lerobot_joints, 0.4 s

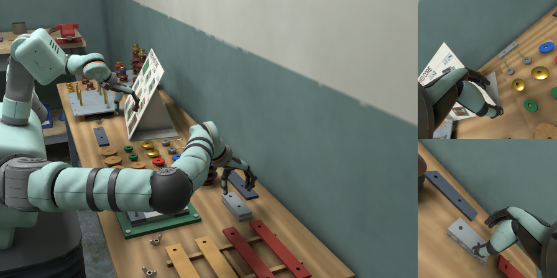R joints 97 61 -72 100 84 -84 91, 640 -159 865, 0 0 -100, 100 -1 0, 54, tips 12 6 105, 18 72 105, 4 73 105. L joints 132 118 -102 136 -128 85 -143, 454 365 951, 0 0 -100, -97 -25 0, 53, tips 13 -6 104, 18 -72 105, 4 -72 105. Torso joints 123. Base. Camera 169 -1143 1493, 34 85 -40, 93 -37 -2
{"right_j1.pos": 96.6, "right_j2.pos": 61.3, "right_j3.pos": -71.9, "right_j4.pos": 100.1, "right_j5.pos": 83.8, "right_j6.pos": -84.2, "right_j7.pos": 91.1, "right_grip.pos": 66, "right_thumb_x.pos": 12.3, "right_thumb_y.pos": 6.1, "right_thumb_z.pos": 104.5, "right_index_x.pos": 17.7, "right_index_y.pos": 71.8, "right_index_z.pos": 105.3, "right_middle_x.pos": 4.0, "right_middle_y.pos": 72.7, "right_middle_z.pos": 105.0, "left_j1.pos": 131.6, "left_j2.pos": 118.0, "left_j3.pos": -102.0, "left_j4.pos": 135.7, "left_j5.pos": -128.5, "left_j6.pos": 84.9, "left_j7.pos": -142.7, "left_grip.pos": 66, "left_thumb_x.pos": 12.9, "left_thumb_y.pos": -6.1, "left_thumb_z.pos": 104.5, "left_index_x.pos": 18.2, "left_index_y.pos": -72.1, "left_index_z.pos": 105.2, "left_middle_x.pos": 3.6, "left_middle_y.pos": -71.9, "left_middle_z.pos": 104.9, "t1.pos": 122.7, "forward.pos": 0.0, "left.pos": 0.0, "turn_left.pos": 0.0}

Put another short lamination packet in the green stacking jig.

{"right_j1.pos": 92.4, "right_j2.pos": 60.4, "right_j3.pos": -72.7, "right_j4.pos": 101.2, "right_j5.pos": 76.5, "right_j6.pos": -81.0, "right_j7.pos": 93.1, "right_grip.pos": 65, "right_thumb_x.pos": 12.3, "right_thumb_y.pos": 7.7, "right_thumb_z.pos": 104.5, "right_index_x.pos": 17.8, "right_index_y.pos": 70.4, "right_index_z.pos": 105.3, "right_middle_x.pos": 3.5, "right_middle_y.pos": 71.2, "right_middle_z.pos": 105.0, "left_j1.pos": 131.6, "left_j2.pos": 118.0, "left_j3.pos": -102.0, "left_j4.pos": 135.7, "left_j5.pos": -128.5, "left_j6.pos": 84.9, "left_j7.pos": -142.7, "left_grip.pos": 67, "left_thumb_x.pos": 13.0, "left_thumb_y.pos": -5.8, "left_thumb_z.pos": 104.5, "left_index_x.pos": 18.2, "left_index_y.pos": -71.5, "left_index_z.pos": 105.2, "left_middle_x.pos": 3.7, "left_middle_y.pos": -72.1, "left_middle_z.pos": 104.9, "t1.pos": 122.7, "forward.pos": 0.0, "left.pos": 0.0, "turn_left.pos": 0.0}
